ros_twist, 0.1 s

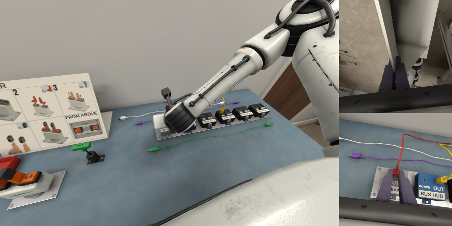R 477 -136 925, 64 -7 -77, -11 -99 0, 15. L 18 616 809, -21 -49 -85, 96 5 -27, 3. Base. Head -20 46. Camera 146 -27 1333, 65 -24 -72, -34 -94 0

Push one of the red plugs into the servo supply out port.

right_twist: {linear: {x: -0.001, y: -0.001, z: -0.018}, angular: {x: 0.00, y: 0.00, z: 0.00}}
right_gripper: {position: 0.000}
left_twist: {linear: {x: 0.000, y: 0.000, z: 0.000}, angular: {x: 0.00, y: 0.00, z: 0.00}}
left_gripper: {position: 0.000}
cmd_vel: {linear: {x: 0.000, y: 0.000}, angular: {z: 0.00}}
head: {pan: 0.00, tilt: 0.00}
